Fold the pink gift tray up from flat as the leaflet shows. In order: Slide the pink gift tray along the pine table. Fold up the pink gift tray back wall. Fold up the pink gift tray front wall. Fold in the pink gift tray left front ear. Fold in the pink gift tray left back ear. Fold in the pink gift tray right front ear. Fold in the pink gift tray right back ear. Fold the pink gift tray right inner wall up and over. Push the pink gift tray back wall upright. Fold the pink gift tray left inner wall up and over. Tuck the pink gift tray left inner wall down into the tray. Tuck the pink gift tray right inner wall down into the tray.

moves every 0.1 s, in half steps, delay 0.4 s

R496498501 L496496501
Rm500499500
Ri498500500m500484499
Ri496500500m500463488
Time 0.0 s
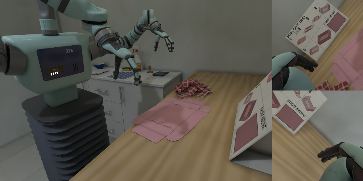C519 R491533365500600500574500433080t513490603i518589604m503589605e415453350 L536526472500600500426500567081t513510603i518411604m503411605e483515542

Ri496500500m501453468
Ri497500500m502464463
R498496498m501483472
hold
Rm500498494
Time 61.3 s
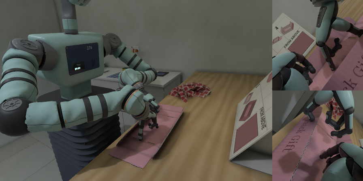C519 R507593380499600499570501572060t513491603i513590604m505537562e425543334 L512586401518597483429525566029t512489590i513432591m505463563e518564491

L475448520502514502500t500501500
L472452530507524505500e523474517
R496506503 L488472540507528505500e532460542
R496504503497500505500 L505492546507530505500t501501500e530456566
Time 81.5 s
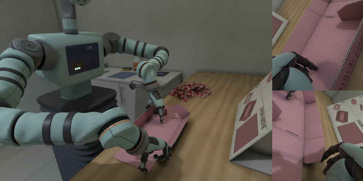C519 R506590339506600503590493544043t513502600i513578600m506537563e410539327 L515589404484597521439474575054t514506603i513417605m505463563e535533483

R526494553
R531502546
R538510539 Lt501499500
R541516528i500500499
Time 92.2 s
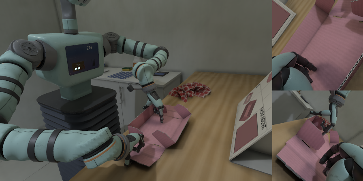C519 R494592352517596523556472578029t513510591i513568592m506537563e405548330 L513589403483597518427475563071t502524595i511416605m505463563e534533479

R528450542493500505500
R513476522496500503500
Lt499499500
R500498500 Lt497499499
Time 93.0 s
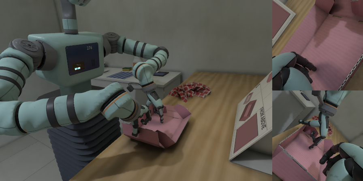C519 R501577362511598515558481579030t513510591i513568592m506537563e413538327 L513589403483597518427475563071t500524595i510416605m505463563e534533479

R537482557491500507500 Lt501500500i501500500
R544490568487500510500 Li500499500
R542504567485500510500 Li501498500
R532518550485500510500 Li500497499
R521528533487500510500
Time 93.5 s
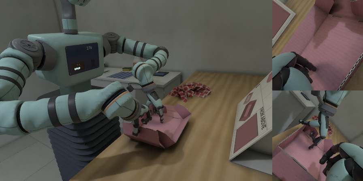C519 R503575366510599513558484580030t513510591i513568592m506537563e419537328 L513589403483597518426475563071t498523594i510416605m505463563e534533479

R511530521493500505500 Li501497499
R506526511496500501500 Li501497499
R503518504 L503512506505506505500i501497499
R500502498502500500500 L503510508505512505500i501496499
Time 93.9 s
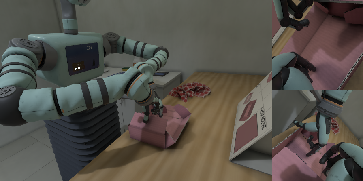C519 R511578378502600502559497581030t513510591i513568592m506537563e431535333 L513589403482597518427475563072t499524594i510416605m505463563e534533479

R492472489507500495500 L503510508505514507500
R487442478511500490500 L505510507507516507500t499499501i501496499
R482428470511500492500 L505510507507516505500
R482430470509500495500 L503512508505514505500
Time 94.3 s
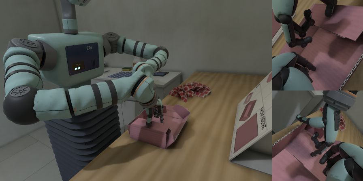C519 R512582380500600500559500581029t513511590i513568592m506537563e433537335 L513589404483597518429475566072t500524594i510415604m505463563e534533480

R489456483506500497500 L503512506i502498499
R497484496 Lt498498500i502499500
Li502501500
Li502502501
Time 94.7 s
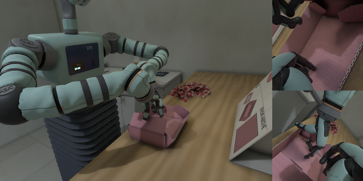C519 R509570375505600507559492581029t513510591i513568592m506537563e426532329 L514589405483596522438473573073t500524594i510415604m505463563e534533482

Lt498497501i502504502
Li502505502
Li502506502
L497512507i503507502
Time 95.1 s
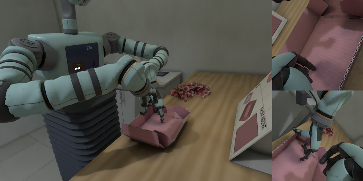C519 R508566374506599508559490580029t513510591i513568592m506537563e425531329 L515589405483596522439472574073t499525593i510416604m505463563e534533482

Lt499497501i502508502
Li502509502
Li502509502
Li502510502
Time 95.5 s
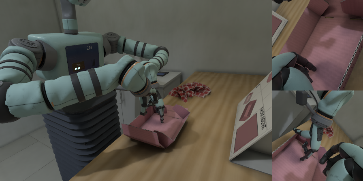C519 R508566374506599508559490580029t513510591i513568592m506537563e425531329 L515589404483596522439472574071t498524594i510417605m505463563e535533482

hold
Li502510502
Li502511502
hold
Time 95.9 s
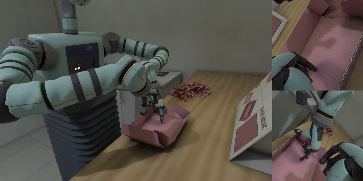C519 R508566374506599508559490580029t513510591i513568592m506537563e425531329 L515589404484596522439473574070t498523594i511417605m505463563e535533482

Lt499498501
Lt498498501
Lt498498500
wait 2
Lt499499500
hold
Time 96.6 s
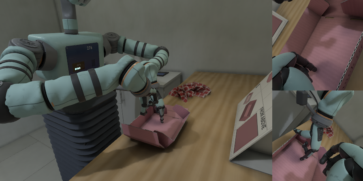C519 R508566374506599508559490580029t513510591i513568592m506537563e425531329 L515589404484596522439473574069t497522593i511418605m505463563e535533482

hold
hold
Lt499499499
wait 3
Lt499497502
hold
hold
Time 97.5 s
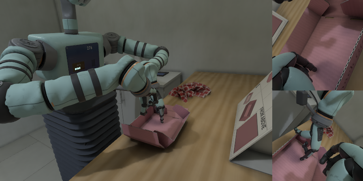C519 R508566374506599508558490580029t513510591i513568592m506537563e425531329 L515589404484596522439473574071t496524591i511418605m505463563e535533482

Rt505496506i505494504m499497504 Lt500498502
Rt504489505m499502508
Rt504487505i505493504m499504509
Rt503486503i501493503m499505510
Rt503489502i500493502m499506509
Rt503492501i499493502m500507509
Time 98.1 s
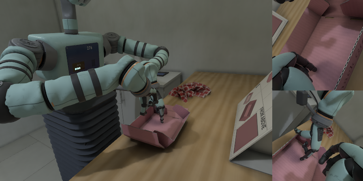C519 R508566374506599508558490580031t516506595i517564595m505535566e425531329 L515589404484596522439473574069t496522593i511418605m505463563e535533482

Rt504493501i500493502m500508509 Lt500499500
Rt504494501i499493502m501509509
Rt505495500i500494501m500510508 Lt500499500
Rt506495500i500498502m500511507 Lt499499500
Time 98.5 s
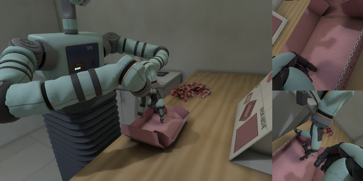C519 R508566374506599508558490580045t520492598i518558598m504542578e425531329 L515589404484596522439473574069t496522593i511418605m505463563e535533482

Rt506494499i500500502m500512507
Rt506495499i500502503m500512506
Rt507494498i500503503m500513505
R502498500500508502500t507494497i500504503m500514504 L495512509505504503500
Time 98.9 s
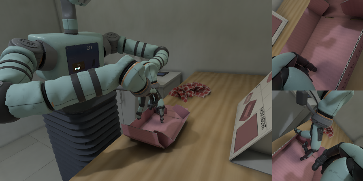C519 R508566374506599508559490580054t525485599i518550601m504554589e425531329 L515589404484596522439473574070t496523592i511418605m505463563e535533482

R506500497501522506500t508494495i500504502m500514502 L497514508504510501500
R505502495499532508500t512493492m499515501 L497514510502512502500
R505502495497534508500t513494492m499515500 L498514512502512500500
R507502495497534508500t511498494m500515499 L498514512502514500500t499498501
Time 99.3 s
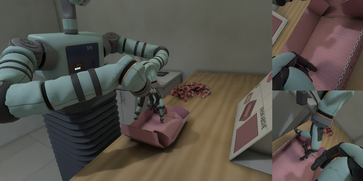C519 R508567374506600508561490579069t534480598i518554605m504570596e425531329 L515589404484596522439473575070t496523592i511418605m505463563e535533482

R507502495499534508500t512500494m500513498 L500514512502514500500
R507500495499534508500t512500493m500511499 L499514510502510502500
R505502495497534508500m500508500
R505502495497534510500t509501495m500506500
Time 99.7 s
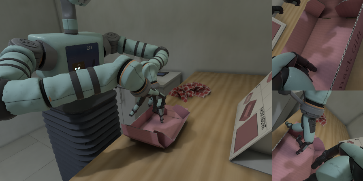C519 R510568372501600506579495561080t548475591i518556605m504588597e424528328 L516589405489597522446476581070t496523592i510418605m505463563e535534484

R507502495499534510500t508501495m500506500 Lt499498501
R507502495499536508500t509501494m500506500
R507502495497536508500t511502492m500505500
R507502495499534508500t511502491m500505500
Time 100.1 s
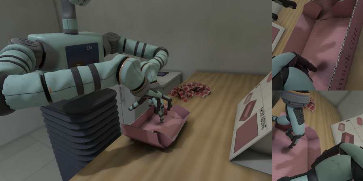C519 R511568370495600506592502538080t561475584i518556605m504600596e426524328 L516590405491597521449477583070t497523593i510418605m505463563e535534485

R507502493499534508500t510502490m500505499 Lt499498500
R505502493497534510500t508500490m500505499
R507500495497534510500m500505499
R506510497499526506500m500505499 Lt499496501
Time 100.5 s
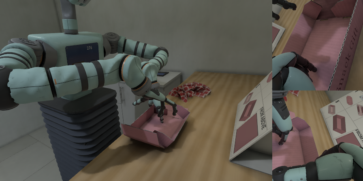C519 R512569369491599507599509512080t574481577i518556605m504607596e428522328 L516590405491597521449477583070t498523593i510418605m505463563e535534486

R502524500498512502500m500505499
R500534500m500505498 Lt499495503
R500536500500500500500m500505497
R500528502m500505497
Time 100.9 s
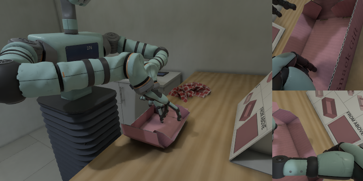C519 R514571367486599509598515488080t582481568i518556605m504614595e432520330 L516590405491597521449477583072t498525591i511418605m505463563e535534485

R500512502m500505497 Lt498494504
Rm500504498 Lt499494503
Rm500504498 Lt499495503
Rm500504497
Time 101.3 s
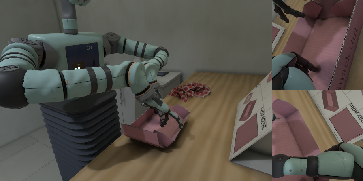C519 R514578367485599509598516487080t582481567i518556605m504620592e432524331 L516590405491597521449477583071t499524592i511418605m505463563e535534485

Rm500504496
Rm500503497
hold
Lt499497501
Lt499498500
R500504500500498498500
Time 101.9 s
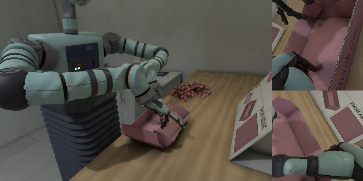C519 R513579367486599509598516487080t582481567i518556605m504628587e432524331 L516590405491597521449477583069t499522594i511418605m505463563e535534486

R497520496499490494500 Lt499498500
R495532493499488494500
R495532497500492500500
R492526503503498504500
R484512512 Lt499496502
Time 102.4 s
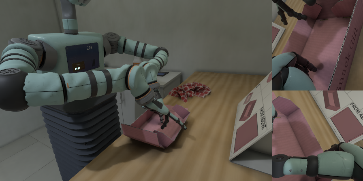C519 R513581367487599508599514490080t582481567i518556605m504629585e431526330 L516590405491597521449477583070t499523593i511418605m505463563e535534486

R476500518498500498500
R476498516495500495500 Lt499495502
R478502515495500493500m501497503
R482504513495500493500m502495506 Lt499495503
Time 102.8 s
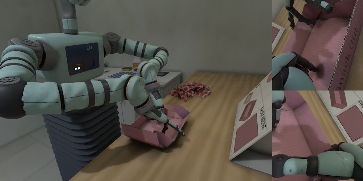C519 R511587367486599509599514493080t582481567i518556605m503629585e429530330 L516590405491597521449477583071t499524592i511418605m505463563e535534486

R485508510495500493500m503493508
R491512507492500489500m503492509 Lt499494504
R495516505490500485500m502492509
R498518502490498485500e490520503
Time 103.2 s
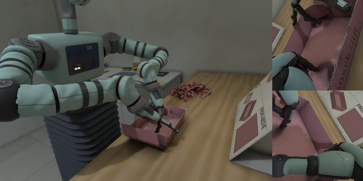C519 R507587370493600505599508493080t582481567i518556605m503630584e425531329 L516590406491597521449477583071t499524592i511418605m505463563e535534486

R498516502490498489500m501492508
Rm501491509
Rm501492508
Rt498499502m502492508 Lt499497501
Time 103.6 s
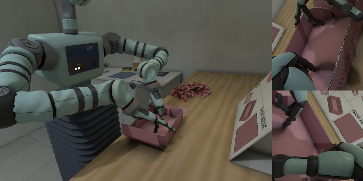C519 R506589370505600498600495493080t582481567i518556605m504629585e422535329 L516590405491597521449477583069t499522594i511418605m505463563e535534486

Rt497499503m503492507
Rt499500502m504493507 Lt499497501
Rt501502499m505493506
Rt502503498m505495506
hold
Rt497498503m500501500 Lt499497501
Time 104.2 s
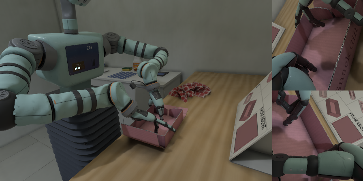C519 R506590370507600497599493493080t583482566i518556605m503628586e421536329 L516590406491597521449477583070t499523593i511418605m505463563e535534486

Rt502499497m499499502
Rm498496505 Lt499497501
Rt502501497m500493508
Rt499500501m501494507
Rt496498505m503493508 Lt499496502
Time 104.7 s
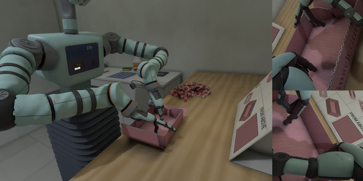C519 R506590370507600496599493493080t584483564i518556605m503632581e421536329 L516590406491597521449477583070t499523593i511418605m505463563e535534486

R498504502500500502500t496498506m505491509 L497510507
Rt498499504m506489511 L497504507
R496506503t497499503m507488511 L497494507
Rt494496504m507489511 L499480504
R496508503t491493505m507491510 L498464502t499498501i500495499
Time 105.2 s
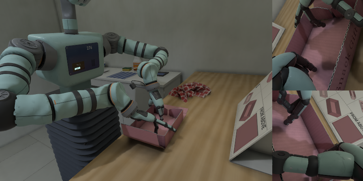C519 R506590371507600496599493493080t584483564i518556605m503630584e421536329 L516590406491597521449477583070t499523593i511418605m505463563e535534486

R496508503t492496506m505494507 L498452502t500499502i499486497
Rt497500504m504493508 L501446506t506496506i499484497
L511448521t511494507i500489498
L519458532t511493506
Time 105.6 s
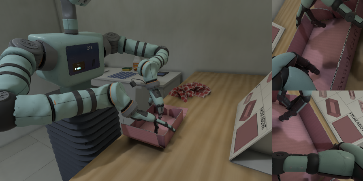C519 R506590371507600497599492492080t582480565i518556605m505629586e421536329 L516586406489597523450475583063t498520594i513427607m505463563e536531485

L513476520t509495504i501499500
Lt505496502
hold
hold
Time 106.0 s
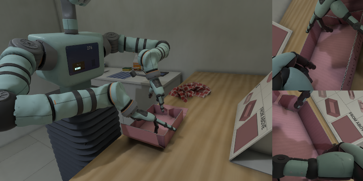C519 R506590371508600497599492492080t582481565i518556605m505631584e421536329 L518575410489597523450475583065t507515601i512411604m505463563e538523490

L509502505494490499500t501495501i500504501
L521504507488480498500t501491501i500509500
L525506508485476496500t501488497i500511496
L525508508483474496500t500489494i500513489
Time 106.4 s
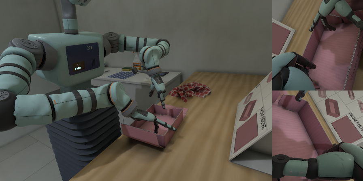C519 R506590371508600497599492492080t582481565i518556605m505631584e421536329 L519574411489597523450475583061t512511603i513411604m505463563e538523490

L523506507483476496500i500511487
L523506507483476496500t501497494i500503494
L523506507485476496500t496504492i500502496
L524506509485476496500
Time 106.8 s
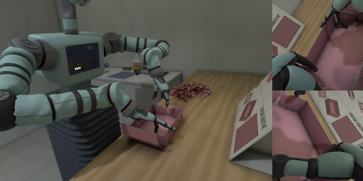C519 R506589371508600497599492492080t582481565i518556605m505630584e421536329 L524576412488599510435485575042t512498602i513425600m505463563e537525496

L524508509483476496500t498502489
L521510507485476496500t499499493
L515526508492486497500t500496495
L507544507t500498500i500503499m500500499
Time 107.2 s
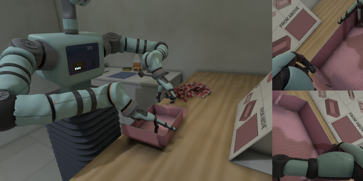C519 R506590371508600497599492492080t582481565i518556605m505630584e421536329 L529578413490599496422495563033t513493598i513431592m505463563e536528502

L501548504t500500499i500501500
L498542498t500499499i500499500
L493526493i500499500
L490510487i500499500
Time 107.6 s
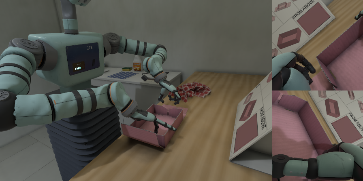C519 R506589371508600497599492492080t582481565i518556605m505630584e421536329 L533584415493599488416500554031t513491592i513432591m505463563e535534505

L490502487
L492498489
hold
hold
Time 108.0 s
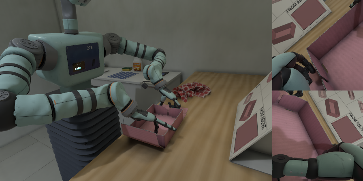C519 R506589371508600497599492492080t582481565i518556605m505630584e421536329 L532591413493599489416500554030t513490591i513432591m505463562e533538503

L503494508
L508492515500502500500
L509488517497514496500
L509486517497526492500
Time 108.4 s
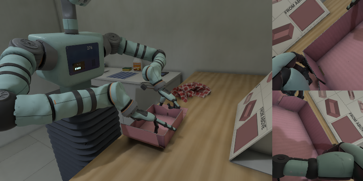C519 R506589371508600497599492492080t582481565i518556605m504630584e421536329 L531591412493599488416500554030t512490591i513432591m505463562e533539502

L509486517497532490500
L508486515495534491500
L508486515495534493500
L508486515497532492500
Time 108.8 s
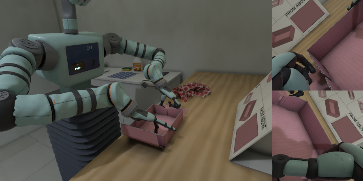C519 R506589371508600497599492492080t582481565i518556605m505630584e421536329 L533589415495599488422503563030t513490591i513432591m505463562e533536508

L508484515495532491500
L508484515495534491500
L508486515497534492500
L508488515497534492500e502458514
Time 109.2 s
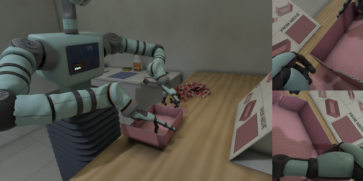C519 R506589371508600497599492492080t582481565i518556605m505630584e421536329 L536586418498599486441510580030t513490591i513432591m505463562e533531516

L508492513495534495500
L508496513493534497500
L506500513492534499500
L508500513492534499500
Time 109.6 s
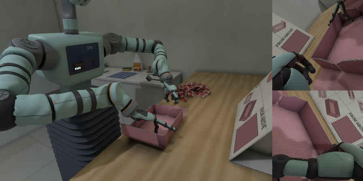C519 R506589371508600497599492492080t582481565i518556605m504630584e421536329 L538584422501598483465517592030t513490591i513432591m505463562e533523522

L512498512494530499500e504474489
L509498509496526499500e496524511
L503498510496528499500e491550520
L503498510494532499500e488556518
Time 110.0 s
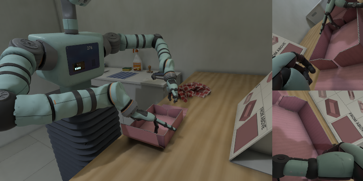C519 R506589371508600497599492492080t582481565i518556605m504630584e421536329 L539584425497597477490522597030t513490591i513432591m505463562e534512521

L506498511492534499500e489554510
L506498511492534499500e492544501
L506500511492536499500e497538492
L508500511492534497500e498534488
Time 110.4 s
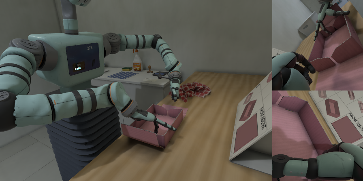C519 R506589371508600497599492492080t582481565i518556605m504630584e421536329 L542584427493597475511526596030t513490591i513432591m505463562e532520525

L507506509494526499500e496538486
L503522506496514501500e492544489
L501528504496504501500e491540493
L498514500
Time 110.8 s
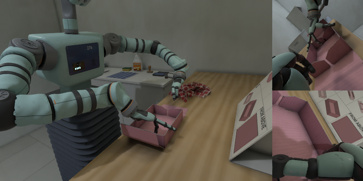C519 R506589371508600497599492492080t582481565i518556605m504630584e421536329 L543584429487595471536532588030t513490591i513432591m505463562e531528524

L498502500
hold
hold
L496510499
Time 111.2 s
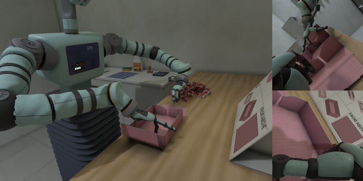C519 R506589371508600497599492492080t582481565i518556605m504630584e421536329 L544588430485594469542535584030t513490591i513432591m505463562e529535523

L494524499
L495524497
L495514495
L493506493
L490502489
